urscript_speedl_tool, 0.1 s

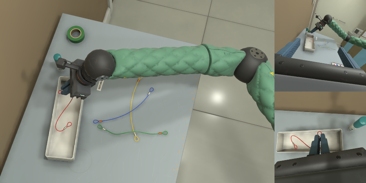R -217 1291 527, -58 81 -4, -7 0 100, 5. L -282 1154 79, 27 7 96, 96 -14 -26, 110. Camera 2251, 1 93 38, 100 -1 0

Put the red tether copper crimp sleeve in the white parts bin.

speedl(in_tool([-0.083, 0.020, 0.115, 0.00, 0.00, 0.00]), a=5) # right
rq_move(255) # right
speedl(in_tool([0.000, 0.000, 0.000, 0.00, 0.00, 0.00]), a=5) # left
rq_move(0) # left
